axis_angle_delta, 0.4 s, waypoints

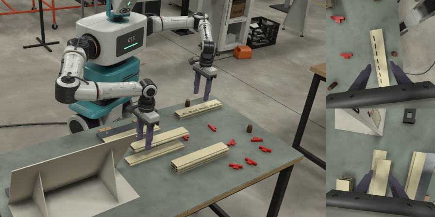R 421 -253 68, 0 0 -100, -93 38 0, 55. L 425 238 98, 0 0 -100, -92 38 0, 68. Base. Camera 1138 -1344 1006, -44 74 -50, 84 54 8

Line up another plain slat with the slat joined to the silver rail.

right position: -0.4 16.5 0.6; rotation: 0.46 0.54 0.71 0.2; gripper: 4.4
left position: 0.0 0.0 0.0; rotation: -0.72 -0.68 0.16 0.1
base: 0.0 0.0 0.0
